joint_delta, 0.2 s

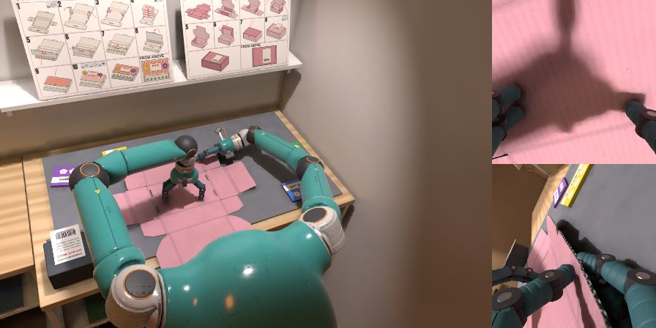R joints 85 54 -58 53 -26 69 -128, 648 -127 44, 5 95 -30, 53 -28 -80, 0, tips 0 -7 143, 12 9 145, -12 8 146. L joints 120 36 -84 89 -85 82 -31, 501 -20 28, 2 1 -100, -33 -94 -2, 100, tips 0 59 145, 12 -59 146, -12 -58 147. Torso joints 372. Base. Camera -293 276 1024, 60 -40 -69, -44 -89 13

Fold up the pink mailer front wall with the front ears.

R495518512538486494425501t500498500i500501501m500500500 L488499498494501493489501t500501500i500502501m500500500 B500500500
